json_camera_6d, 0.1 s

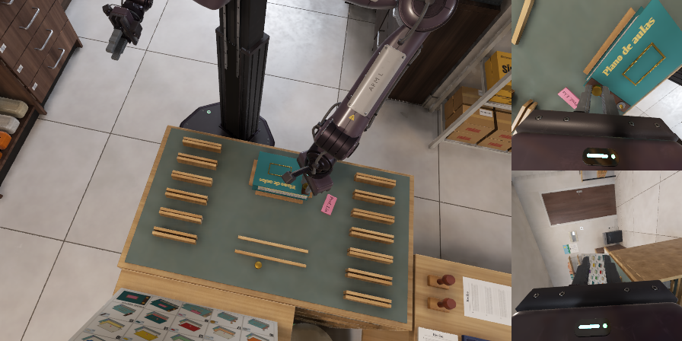R -425 -352 1037, -29 92 -27, 4 29 96, 26. L 147 42 993, -6 40 91, -37 -86 35, 18. Base. Camera 988, 6 -40 -91
{"right": {"position": [-0.425, -0.352, 1.037], "rotation": [-0.957, -0.265, 0.118, 0.036, 0.294, 0.955], "gripper": 0.026}, "left": {"position": [0.147, 0.042, 0.993], "rotation": [-0.927, 0.318, -0.200, -0.371, -0.858, 0.355], "gripper": 0.018}, "base": [0.000, 0.000, 0.000]}

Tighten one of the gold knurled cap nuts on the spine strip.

{"right": {"position": [-0.425, -0.352, 1.037], "rotation": [-0.957, -0.265, 0.119, 0.037, 0.294, 0.955], "gripper": 0.026}, "left": {"position": [0.147, 0.041, 0.993], "rotation": [-0.994, -0.107, -0.018, 0.091, -0.909, 0.406], "gripper": 0.000}, "base": [0.000, 0.000, 0.000]}
